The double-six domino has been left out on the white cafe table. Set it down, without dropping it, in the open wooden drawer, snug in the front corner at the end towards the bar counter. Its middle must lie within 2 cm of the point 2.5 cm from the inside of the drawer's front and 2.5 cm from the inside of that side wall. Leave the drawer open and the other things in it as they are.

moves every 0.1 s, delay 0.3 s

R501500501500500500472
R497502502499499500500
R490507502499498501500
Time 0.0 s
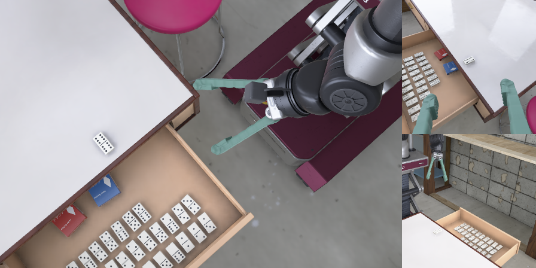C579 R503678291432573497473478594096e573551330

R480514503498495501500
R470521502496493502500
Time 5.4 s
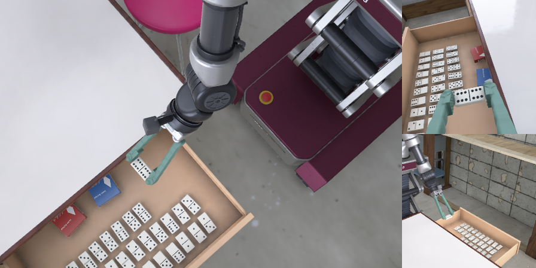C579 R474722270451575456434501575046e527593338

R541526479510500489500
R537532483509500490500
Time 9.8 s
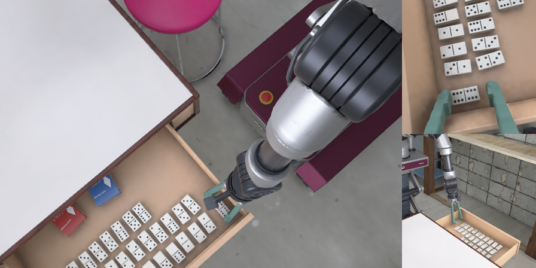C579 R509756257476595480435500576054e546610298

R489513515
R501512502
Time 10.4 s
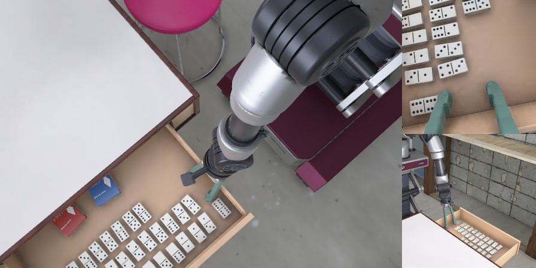C579 R501761265477595479434500576054e538614306

hold
R502500501
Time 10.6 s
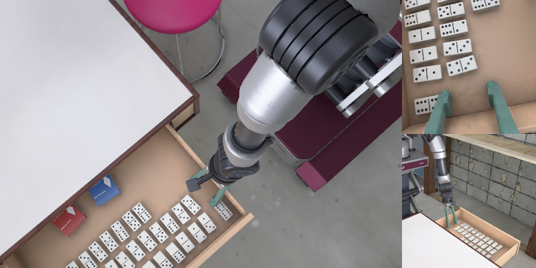C579 R504761263477595480434500575054e540614303

hold
hold
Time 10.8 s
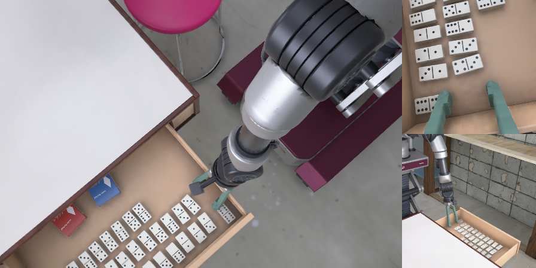C579 R504761262477595480434500575054e541614302

R501493503
R500485503
R498473504498500503500
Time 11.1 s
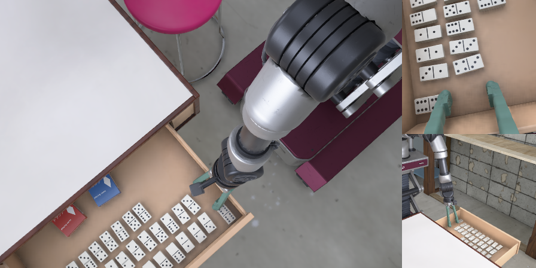C579 R504761262477595480434500575054e541614302

R499465505495500506500
R499462506493500509500e489482523
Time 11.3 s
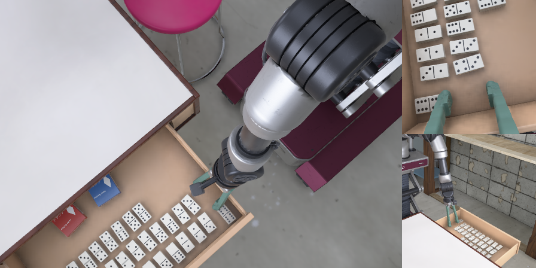C579 R504759262477595480434500575054e541611303

R500462507491500511500e487485527
R501463506489500512500e487490526
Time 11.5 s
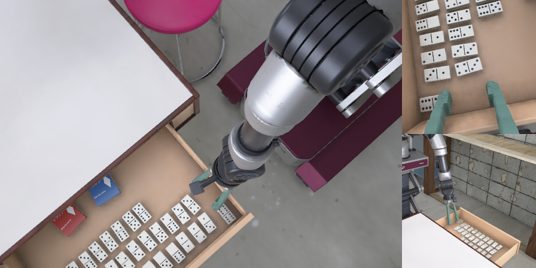C579 R504752262474594477434500575054e539604308

R501463505489500512500e489493523
R502464504491500511500
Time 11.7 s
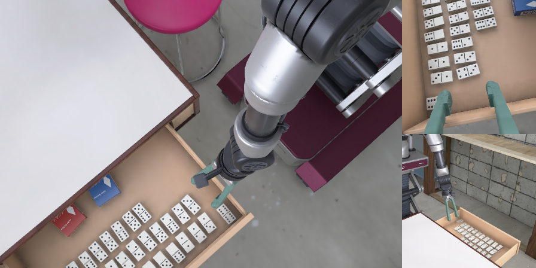C579 R503744263467590472434499575054e536599315

R503469504492500509500
R503477503494500506500
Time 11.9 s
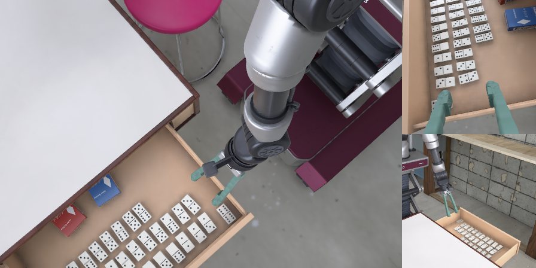C579 R503735264459584464434500576054e534595322

R502485503497500503500
R501492502
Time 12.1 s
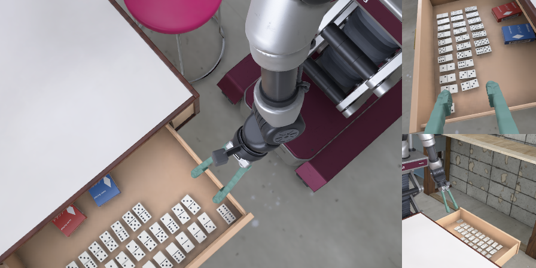C579 R504728265453578459434500576054e533592325

hold
hold
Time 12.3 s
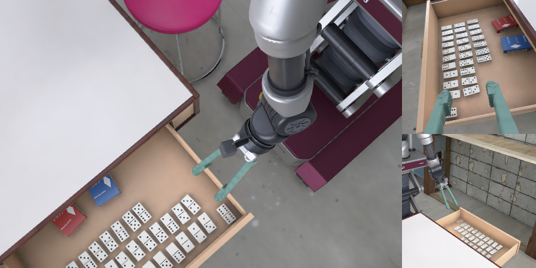C579 R504723266450575456435500576054e533591327

hold
hold
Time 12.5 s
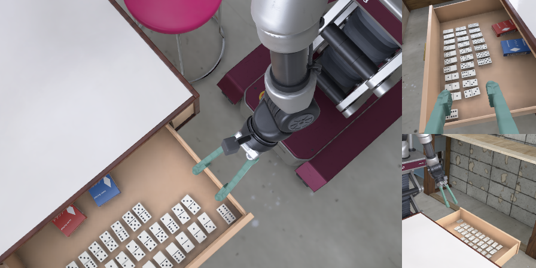C579 R504722266450574456434500575054e533590328

hold
hold
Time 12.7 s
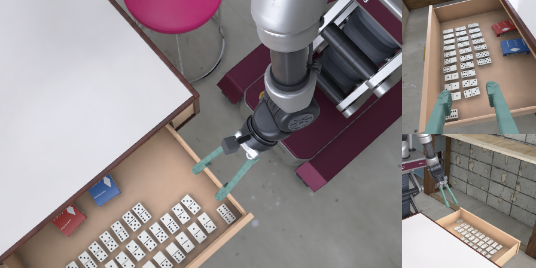C579 R504722266450574456434500575054e533590328

hold
hold
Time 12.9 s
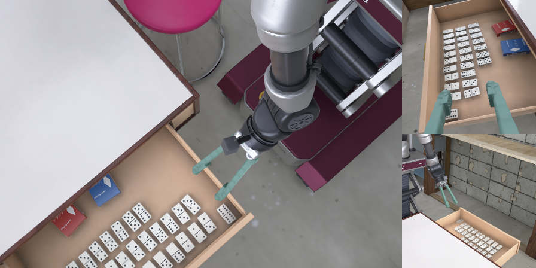C579 R504722266450574456434500575054e533590328

hold
hold
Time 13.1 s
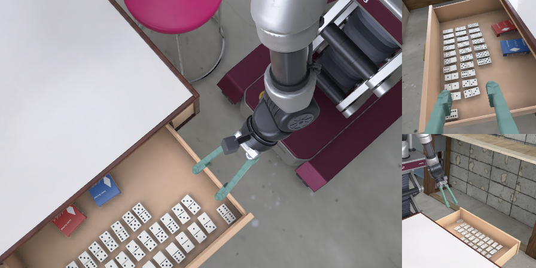C579 R504722266450574456434500575054e533590328

hold
hold
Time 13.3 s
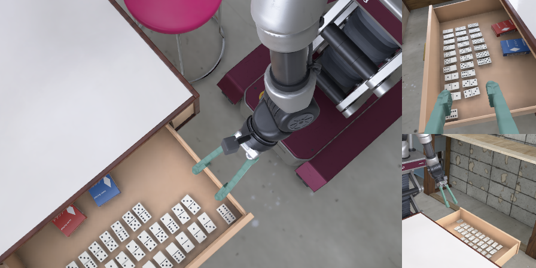C579 R504722266450574456434500575054e533590328

done
